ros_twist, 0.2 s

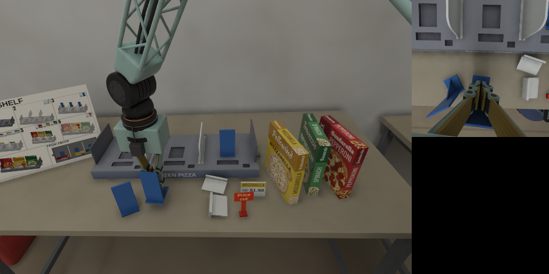R 724 -366 77, 1 0 -100, -100 8 -1, 2. Base. Camera 494 153 625, 10 -82 -57, -100 -8 -6

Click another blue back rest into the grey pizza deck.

twist: {linear: {x: -0.020, y: -0.205, z: 0.071}, angular: {x: -0.01, y: -0.01, z: 0.12}}
gripper: {position: 0.000}
cmd_vel: {linear: {x: 0.000, y: 0.000}, angular: {z: 0.00}}
